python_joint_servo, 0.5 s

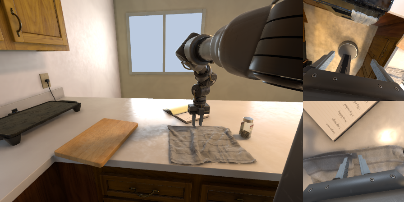R joints 100 75 122 63 50 17 28, 54 -839 33, 0 -6 -100, -99 -13 1, 30. L joints 149 -11 -128 91 -33 56 -158, 455 -46 405, 0 0 -100, 0 -100 0, 110. Torso joints 867. Camera 249 -50 432, 9 -95 -31, -100 -8 -2
right.servo_j([1.752, 1.307, 2.122, 1.102, 0.880, 0.300, 0.484])
right.gripper.move(0.030)
left.servo_j([2.593, -0.195, -2.242, 1.595, -0.573, 0.972, -2.756])
left.gripper.move(0.110)
torso.move(0.867)

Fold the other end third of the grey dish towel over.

right.servo_j([1.701, 1.384, 1.925, 1.057, 1.068, 0.222, 0.135])
right.gripper.move(0.034)
left.servo_j([2.594, -0.196, -2.240, 1.595, -0.573, 0.972, -2.755])
